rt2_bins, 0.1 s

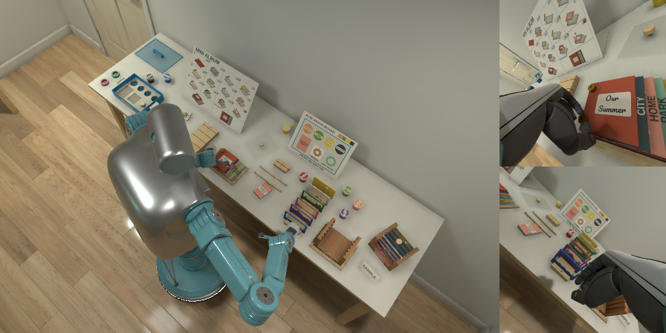R 329 -361 972, 0 0 -100, 95 30 0, 11, tips 15 33 125, 22 60 126, 4 60 125. L 304 197 829, 0 0 -100, -50 -87 0, 9, tips 18 -30 106, 18 -64 108, 7 -44 74. Base. Camera -90 -664 2438, 28 40 -87, 82 -57 1

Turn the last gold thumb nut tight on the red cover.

0 128 128 128 128 128 128 224 128 128 128 128 128 128 128 128 128 128 128 128 128 128 128 246 128 127 128 128 129 128 128 128 128 128 128 128
